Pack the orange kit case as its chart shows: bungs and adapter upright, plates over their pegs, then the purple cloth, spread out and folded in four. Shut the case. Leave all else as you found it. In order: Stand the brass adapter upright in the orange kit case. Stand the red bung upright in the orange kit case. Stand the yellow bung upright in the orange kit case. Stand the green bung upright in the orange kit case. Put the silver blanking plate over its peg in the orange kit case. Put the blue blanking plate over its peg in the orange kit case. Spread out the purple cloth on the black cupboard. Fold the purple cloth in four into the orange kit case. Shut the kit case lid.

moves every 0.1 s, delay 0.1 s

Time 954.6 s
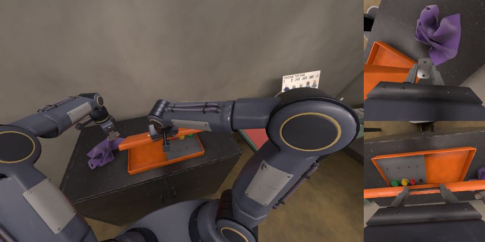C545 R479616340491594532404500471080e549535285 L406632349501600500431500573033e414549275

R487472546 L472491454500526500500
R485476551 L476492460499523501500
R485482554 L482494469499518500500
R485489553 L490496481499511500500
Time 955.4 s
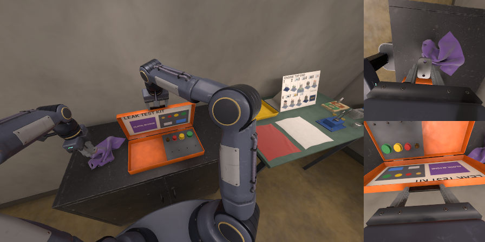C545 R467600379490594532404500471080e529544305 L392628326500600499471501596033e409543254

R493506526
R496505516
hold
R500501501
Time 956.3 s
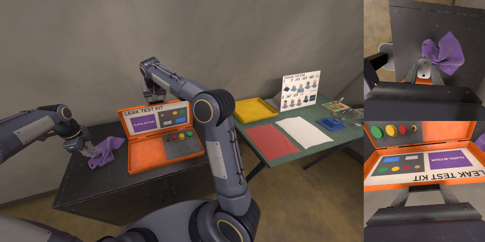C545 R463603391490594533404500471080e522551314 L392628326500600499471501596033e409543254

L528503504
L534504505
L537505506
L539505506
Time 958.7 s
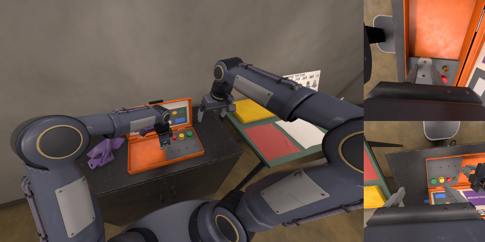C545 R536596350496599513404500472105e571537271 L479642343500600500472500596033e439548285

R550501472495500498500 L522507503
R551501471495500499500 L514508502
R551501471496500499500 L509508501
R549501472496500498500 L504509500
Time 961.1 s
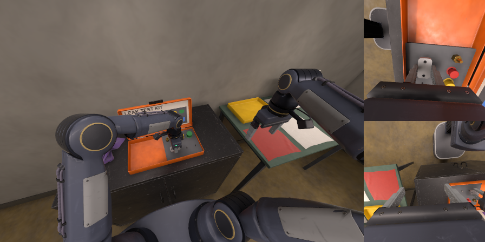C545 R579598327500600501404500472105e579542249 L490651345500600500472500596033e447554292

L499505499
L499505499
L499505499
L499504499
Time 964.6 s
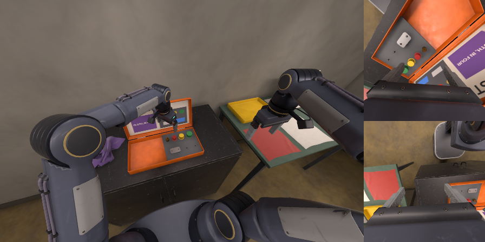C545 R580598328500600501404500472105e579542249 L479622366502599517415493552104e445548286

L483464526506472497500
L482464526506472497500
L483464526506473497500
L483463525507473497500
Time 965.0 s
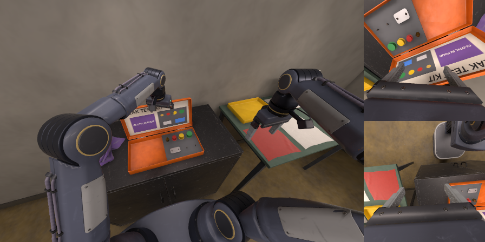C545 R580598327500600501404500472105e579542249 L472608377498597525401494514104e448550287

L483466524506474497500
L486479520505479498500
L489495517504486499500
L493511513502493499500
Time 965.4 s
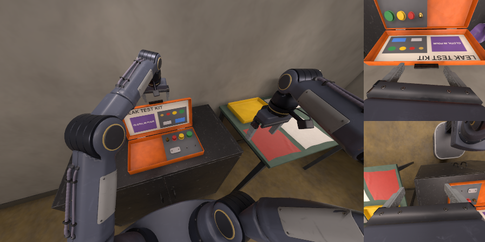C545 R580598327500600501404500472105e579542249 L465595387492595531402499478104e453555294

L494520510501498500490
L496520506500500500500
L498516504
L499509502
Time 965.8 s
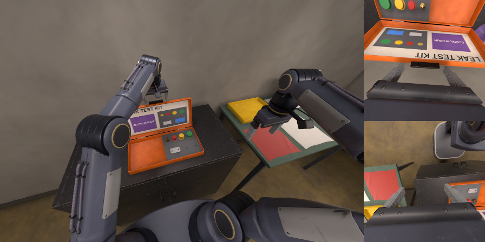C545 R580598327500600501404500472105e579542249 L463601392490594532404499472104e453559297

hold
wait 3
L499499498500500500482
hold
hold
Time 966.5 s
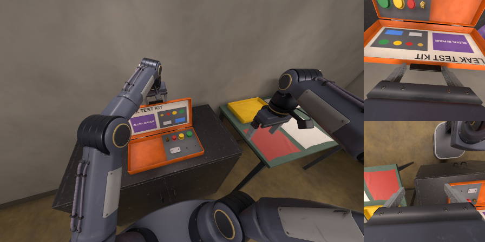C545 R580598327500600501404500472105e579542249 L463603392490594532404500472094e453559297

hold
hold
hold
R496502504 L502499494
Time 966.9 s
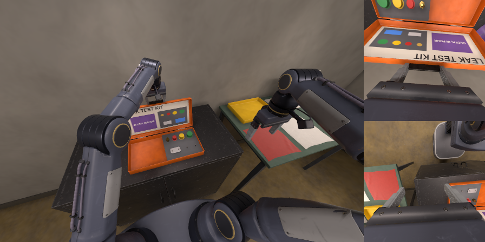C545 R580598327500600501404500472105e579542249 L463603392490594532404499472080e453559297

R490506513501500500500 L504497487
R481512524501500500497 L506495478
R474517535502500501500 L509494468
R470519541503501501500 L511495460
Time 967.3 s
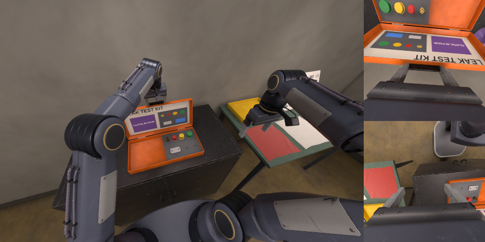C545 R574602335500600501404500472105e577540254 L464602387490594533404500472080e452555293

R469519542504501501500 L513498453
R468520543 L515503448
R468521543503500501500 L515509445
R467521545504501501497 L515515445
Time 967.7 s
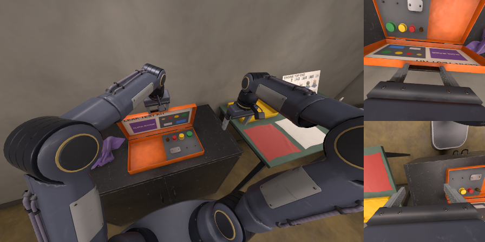C545 R562610353499600504404500473102e571537271 L470602368490594533404499472080e450543277

R468520544504501501500 L515521446
R467520544504501501500 L514526450
R468520544 L512529456
R468521544503500500500 L510530462
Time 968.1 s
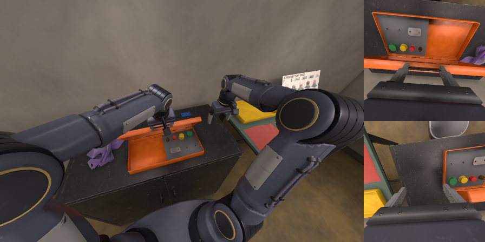C545 R549619371498600508403500474099e561538290 L476611347490594533404499472080e447536262

R468521545504500501500 L508531467
R468521544504501501500 L505526476
R469520543504501501500 L503521483
R467520544 L502513489
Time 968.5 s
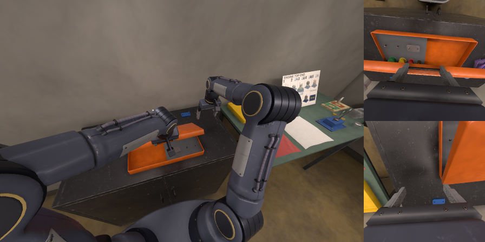C545 R535628390497599512403500475099e551544307 L480622335490594533404499472080e447535256

R468519543503501501500 L500506495
R469520543504501501500
R468520544504501501500
R469520543
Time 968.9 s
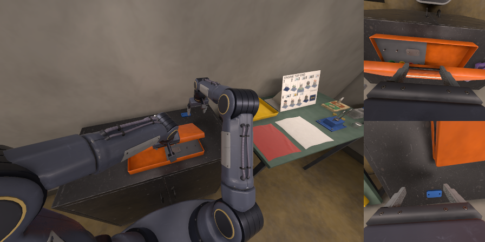C545 R523637408496599516403500476099e541556323 L481625333490594532404499472080e448534255

R469519542503500501500
R473517536504500501500
R480512527
R488506517502501500500
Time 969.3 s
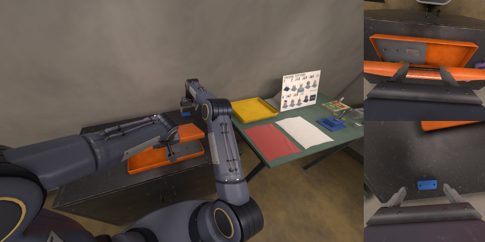C545 R511645424495598519403500476099e532573336 L481625333490594532404499472080e448534255

hold
hold
hold
R499499499
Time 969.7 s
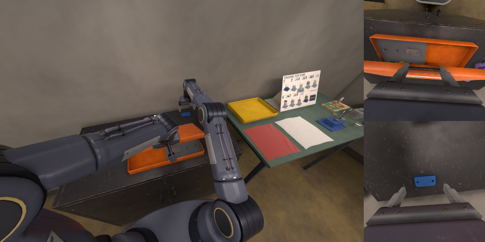C545 R509646427495598520403500477099e529580339 L481625333490594532404499472080e448534255

R499499499
hold
R499505500
R497516503
R496526505
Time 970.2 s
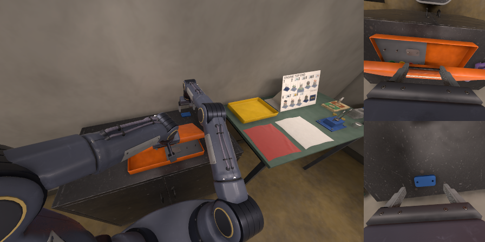C545 R509648428495598520403500477099e529581340 L481625333490594532404499472080e448534256

R496530506
R497528505
R498521503
R499512501
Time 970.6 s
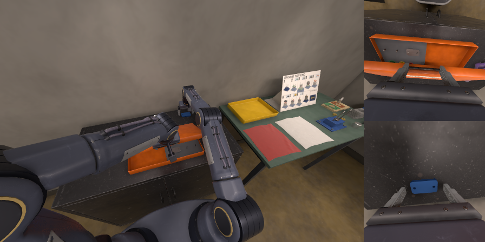C545 R507660430495598520403500477099e528589343 L481625333490594532404499472080e448534255

R499505500
hold
R500500499
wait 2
R500500499500499500470
hold
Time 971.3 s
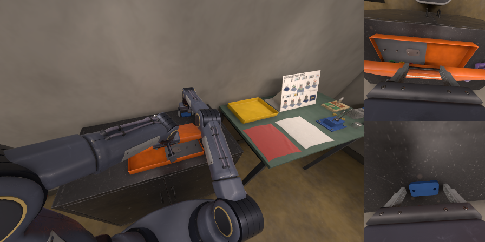C545 R507662431495598520403500477099e528592344 L481625333490594532404499472080e448534256

R499500499501500500500
hold
R501500499
hold
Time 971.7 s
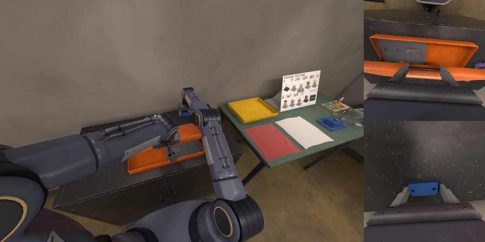C545 R507662431495598521403500476073e528591343 L481625333490594532404499472080e448534256

hold
hold
R500493498
R500482498
R502470496 L498495502
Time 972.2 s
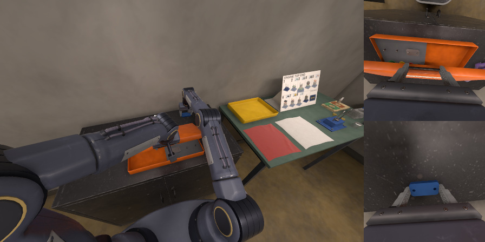C545 R508661431495598520403500477073e528591343 L481625333490594532404499472080e448534255

R506466491 L496488507
R515468482499500500500 L494479514
R524475472499499500500 L493474520
R533479463 L491470527
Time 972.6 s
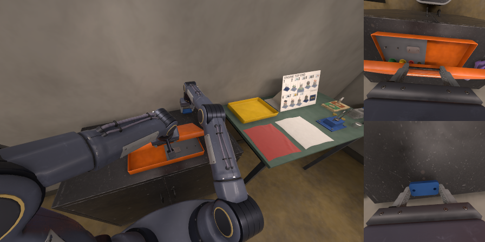C545 R510649428495598520403500477073e530581340 L480621335490594532404500472080e447534256

R536481459500499500500 L489468535501500500500
R537482459500499500500 L487468542
R536483460 L485472548
R537483460499499499500 L484477552
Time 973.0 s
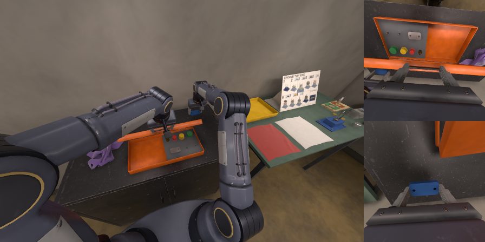C545 R525642413495598521403500475073e542560327 L476609348491594532404500472080e447536262

R538483460 L483482555
R537484460499499500500 L483488554
R538483459500498500500 L484494553
R537483459 L485500548
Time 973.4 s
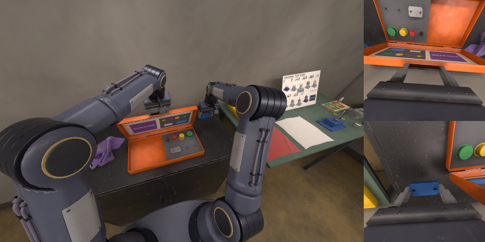C545 R540635397495598520403500474073e553548312 L470601369491594532404500472080e450543277

R535483462499499500500 L488504542
R531485466 L489506535
R522489475 L492506526
R514493484 L495504517
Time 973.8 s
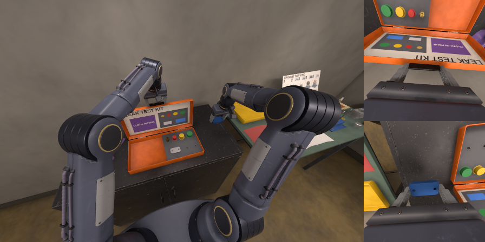C545 R553629383494598520404500472073e562541297 L465601386490594532404500472080e452554292

L497502507
hold
L500500499
hold
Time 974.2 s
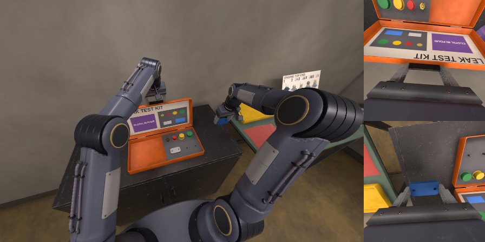C545 R558627377494598520404500472073e564540293 L463603391491594532404500472080e452558296

R498499498 L500500499500500500510
R496500496 L500500499500500500509
R493501495 L500500499501500500518
R490501494501499500500
R488502493
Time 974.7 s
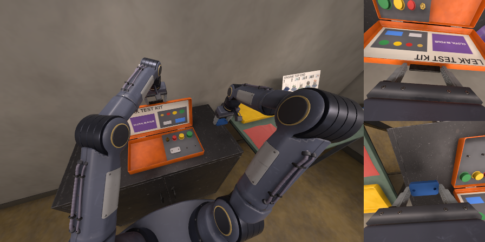C545 R557628376494598520404500472073e563540292 L463603392491594532404500472090e452558296

R487503491500500500500
R485504490
R483504489
R482505489 L500493496499500500504
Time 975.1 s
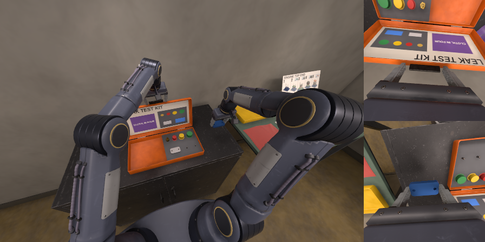C545 R552630374494598520404500472073e563539291 L463603392490594533404500472098e452558296

R481505489 L501484492
R482505488 L499479486499500500500
R482504488 L494479480499500500500
R481505488 L484483471498500500500
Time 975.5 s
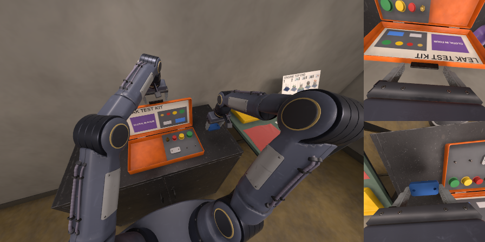C545 R545632369494598520404500472073e562538289 L464598389490594532404500472102e453557295

R481505488 L474493461497500499500
R481505489 L468499454497500499503
R481505488 L466501452497500499500
R482505488 L467500453496500499500
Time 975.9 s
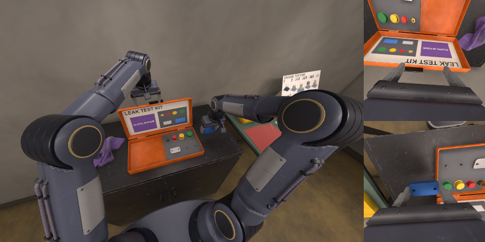C545 R537635365494598520404500472073e562538289 L455595375491595529404499472102e444546281

R482505489 L467501454496500498500
R482505489 L467501454496500499500
R482505489 L467501453496500499500
R482505489 L467501452495500499500
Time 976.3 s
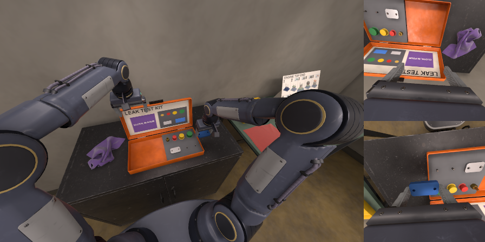C545 R530637361494598520404500472073e560538289 L441595356493597524404500472105e434538264

R482505489 L467501453496499499500
R482505489 L468501454496500499500
R482505489 L468500454496500499500
R484505490 L468500453496500499500
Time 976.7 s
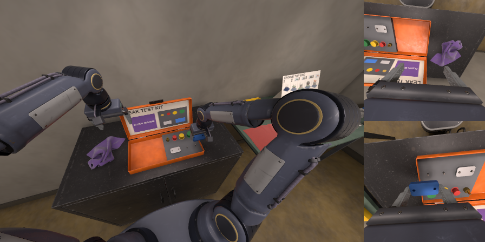C545 R523640357494598520404500472073e558537290 L428596337494598519404500472105e425535248

R486506491 L467501452496500499500
R489506492 L467501453496500499500
R493506494 L468501454496500499500
R495505496e492499502 L467501453496500499500
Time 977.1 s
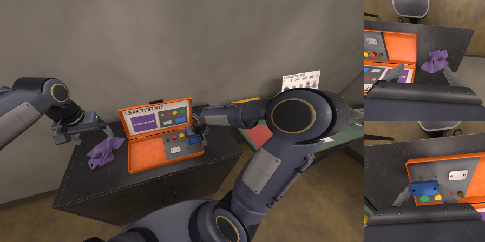C545 R517642354494598520404500472073e556537291 L415597318496599514404500472105e419536232

R496505497 L467501452495500499500
R497505497 L468501454496499499500
R498506498 L469501455496499499500
R499505498 L468500453496500500500
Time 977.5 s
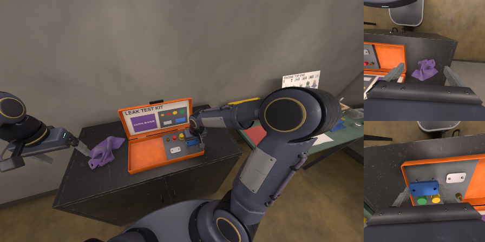C545 R515645353494598520404500472073e553537292 L401597299498600509404500472105e417539217

R499505498 L468500453496500500500e499510473
R500506498 L468501454496500499500e499510475
R500507499 L470501457496500499500
R500507500 L474500463497500500500
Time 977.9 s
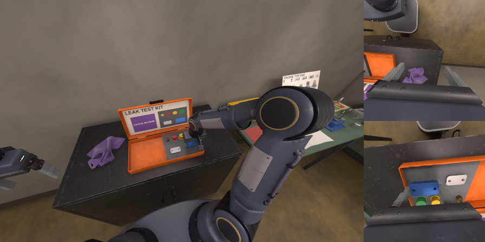C545 R514648352494598520404500472073e552538294 L388598280499600504404500472105e417543206

R501505499 L481500472497500500500
R501503499 L489499482
hold
L500499498
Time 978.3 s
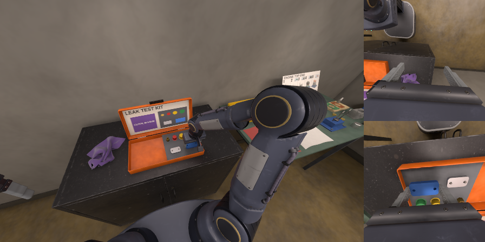C545 R514650352494598520404500472073e551538295 L379598268500600500404500472105e418545201

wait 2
L501500499
hold
R502500499
hold
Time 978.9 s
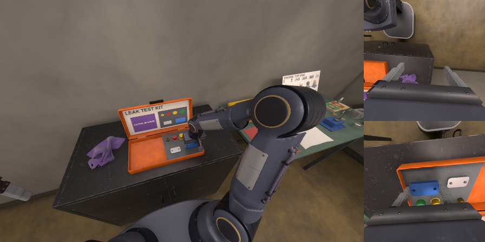C545 R514650352494598520404500472073e551538295 L379598268500600500404500472105e418545201

hold
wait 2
R499500500501502500500
R499502500
R499503500
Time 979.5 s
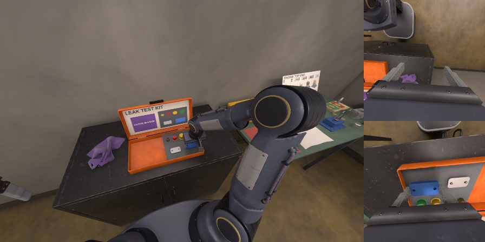C545 R514651352494598520404500472073e550538295 L379598268500600500404500472105e418545201

R500504499
R501504499
R501505499
R501505499
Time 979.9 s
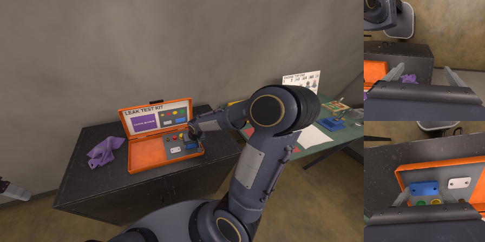C545 R514652352495598521404500473073e549538297 L379598268500600500404500472105e418545201

R501499499
hold
hold
hold
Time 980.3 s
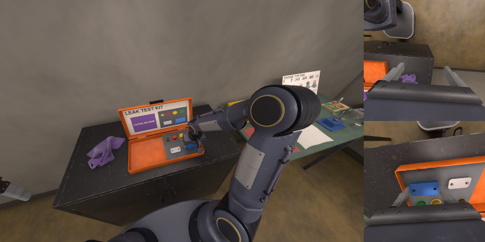C545 R514652352495598521404500473073e549538296 L379598268500600500404500472105e418545200

hold
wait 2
R500500500499501500500
R500501500
R500503499
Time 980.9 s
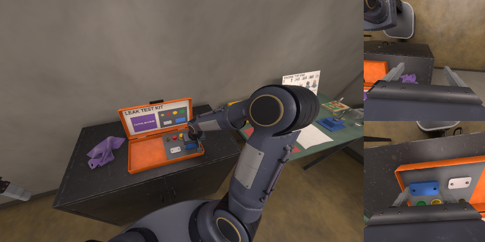C545 R514652353495598520403500474073e549539297 L379598268500600500404500472105e418545201

R500505499
R500507499
R501500500500500500500
R501499499
